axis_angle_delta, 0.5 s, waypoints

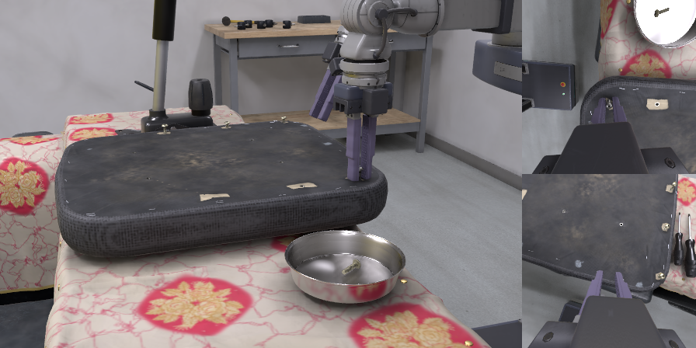R 596 -54 112, 46 10 -88, 21 -98 0, 22. L 638 228 84, 0 0 -100, 98 18 0, 12. Camera 1019 1029 378, -25 -91 -32, -96 27 -1

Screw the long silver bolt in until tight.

right position: 0.0 0.0 0.0
left position: 0.0 -0.1 0.0; rotation: 0.00 0.00 -1.00 64.5; gripper: 0.9
